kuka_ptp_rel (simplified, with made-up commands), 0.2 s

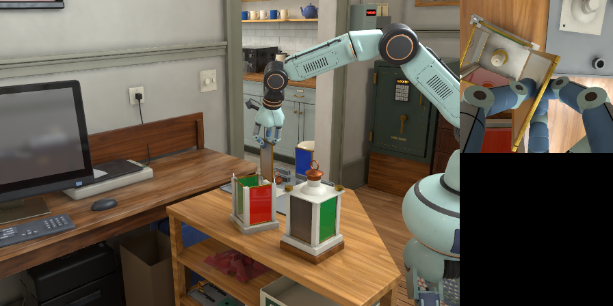R joints 97 39 73 -10 60 156, -155 -624 278, -31 -11 -94, -37 93 1, 0, tips 0 -8 145, 6 5 144, -3 5 145. Torso joints 272. Base. Camera 1260 -651 693, -95 -6 -30, -6 100 -3

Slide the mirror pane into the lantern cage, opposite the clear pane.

PTP_REL {A1 -0.09, A2 0.20, A3 0.23, A4 -0.06, A5 -0.39, A6 0.18}
GRIP(57.2)
